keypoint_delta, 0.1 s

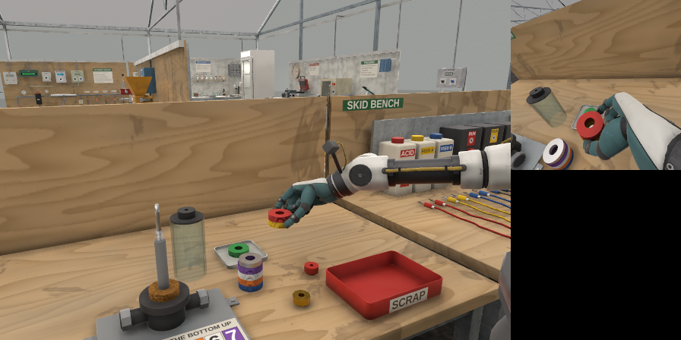R 58 311 771, -68 67 -31, -41 0 91, 30, tips 15 15 124, 16 76 125, 6 45 63, -10 42 56, -22 41 51. Base. Camera 413, 0 24 97, 100 1 0

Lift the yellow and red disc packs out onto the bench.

R531537528495502513507502485t501518497i502481496m500499501r500500500l501499501 B500500500
